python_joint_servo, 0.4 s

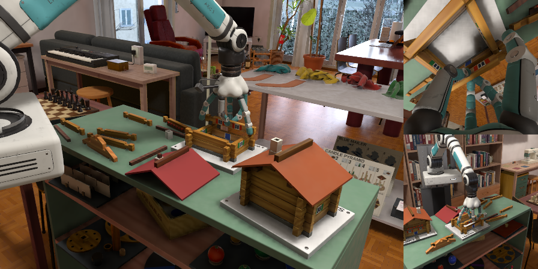R joints -11 46 80 1 50 -11, 698 124 89, 6 2 -100, 93 35 7, 9, tips 0 -13 145, 89 -29 145, 7 10 145, -7 10 145, -89 -29 145. Torso joints 722. Base. Camera 87 -694 470, 49 78 -39, 85 -52 3
arm.servo_j([-0.186, 0.810, 1.398, 0.017, 0.865, -0.186])
arm.gripper.move(0.009)
arm.move_thumb(0.000, -0.013, 0.145)
arm.move_index(0.089, -0.029, 0.145)
arm.move_middle(0.007, 0.010, 0.145)
arm.move_ring(-0.007, 0.010, 0.145)
arm.move_little(-0.089, -0.029, 0.145)
torso.move(0.722)
base.move(0.000, 0.000, 0.000)

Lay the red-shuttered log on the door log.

arm.servo_j([-0.187, 0.831, 1.379, 0.012, 0.875, -0.182])
arm.gripper.move(0.000)
arm.move_thumb(0.000, 0.010, 0.129)
arm.move_middle(0.000, -0.009, 0.133)
arm.move_ring(-0.001, -0.007, 0.134)
